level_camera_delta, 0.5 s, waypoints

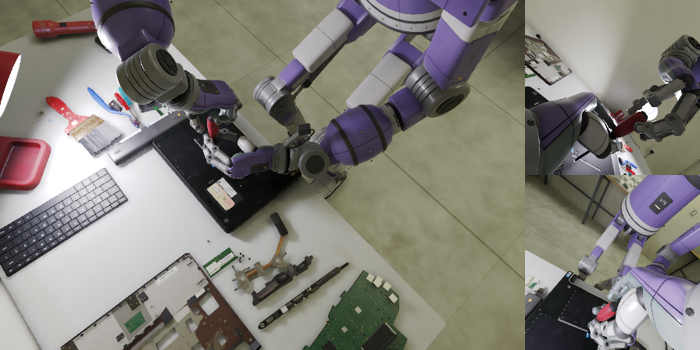R -53 626 437, 0 100 -5, 84 2 54, 40, tips 15 19 124, 24 74 125, 7 75 125, -10 40 66. L -57 681 434, -80 2 60, 60 5 80, 9, tips 16 -31 124, 21 -55 126, 4 -54 125, -9 -34 99. Base. Camera 788, 7 89 45, 100 -8 0

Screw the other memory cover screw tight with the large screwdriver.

R502499499501373506499t500500500i500501500m500500500r500500500 L500500500500500500501t500501501i500500500m500501499r500501499 B500500500
